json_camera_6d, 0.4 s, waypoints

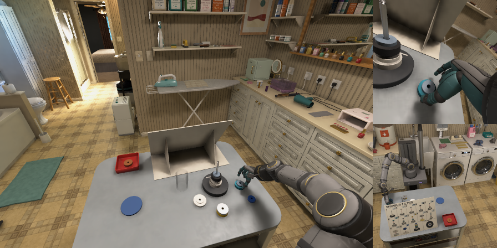R 262 269 794, -35 81 48, -2 -51 86, 40, tips 13 3 104, 12 75 105, 5 36 62. Base. Camera 1537, 0 -86 -51
{"arm": {"position": [0.262, 0.269, 0.794], "rotation": [-0.938, -0.289, -0.190, -0.016, -0.513, 0.858], "gripper": 0.040, "thumb": [0.013, 0.003, 0.104], "index": [0.012, 0.075, 0.105], "middle": [0.005, 0.036, 0.062]}, "base": [0.000, 0.000, 0.000]}

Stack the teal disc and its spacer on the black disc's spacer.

{"arm": {"position": [0.261, 0.290, 0.806], "rotation": [-0.938, -0.287, -0.193, -0.019, -0.513, 0.858], "gripper": 0.040, "thumb": [0.013, 0.003, 0.104], "index": [0.012, 0.076, 0.105], "middle": [0.005, 0.037, 0.061]}, "base": [0.000, -0.001, 0.000]}
